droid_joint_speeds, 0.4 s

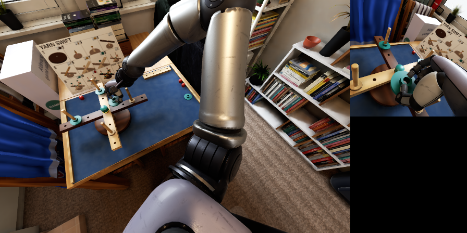R joints 155 36 4 116 -6 -9 -15, 499 -157 240, -5 37 -93, 99 12 0, 9, tips 14 24 90, 15 53 92, 5 37 56, -8 35 50. Torso joints 751. Base. Head -52 59. Camera 93 -55 668, 32 -40 -86, -78 -62 0

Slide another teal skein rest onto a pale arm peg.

[-0.23, -0.31, 0.37, 0.17, 0.10, 0.30, 0.12, 1.00, 0.000, 0.000, 0.000, 0.000, 0.000, 0.000, 0.000, 0.000, 0.000, 0.000, 0.000, 0.000, 0.000, 0.000, 0.000, 0.000, 0.00, 0.00]
